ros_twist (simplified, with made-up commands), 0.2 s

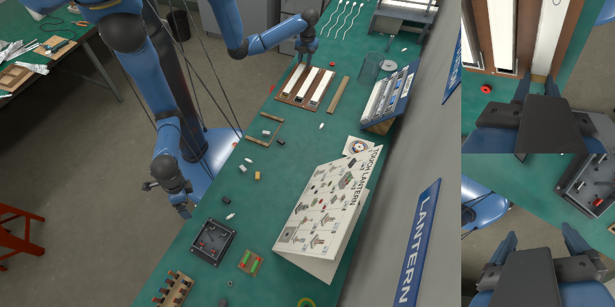R 267 -425 66, 3 -3 -100, 67 -74 5, 94. L 356 450 32, 1 0 -100, -100 0 -1, 32. Base. Camera 670 -611 908, -36 42 -83, 86 49 -12

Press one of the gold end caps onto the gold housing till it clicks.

right_twist: {linear: {x: 0.000, y: 0.000, z: 0.000}, angular: {x: 0.00, y: 0.00, z: 0.00}}
right_gripper: {position: 0.094}
left_twist: {linear: {x: 0.006, y: 0.004, z: 0.040}, angular: {x: 0.00, y: 0.00, z: 0.00}}
left_gripper: {position: 0.024}
cmd_vel: {linear: {x: 0.000, y: 0.000}, angular: {z: 0.00}}
